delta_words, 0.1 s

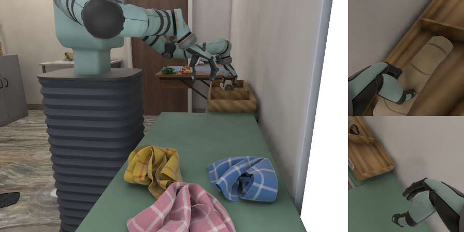R 95 136 893, 0 100 0, 100 0 5, 43, tips 12 11 104, 18 67 105, 3 67 105. L 272 255 1372, -35 93 8, -91 -35 21, 14, tips 15 -29 103, 18 -56 104, 4 -54 106. Base. Camera 297, 0 29 96, 100 1 0

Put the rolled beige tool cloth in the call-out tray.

R left 1 tipaway 0 open 1t500500500i500500500m500499500 L right 5 down 2 near 1 tipleft 2 close 13t501483494i499509498m500508497 B500500500
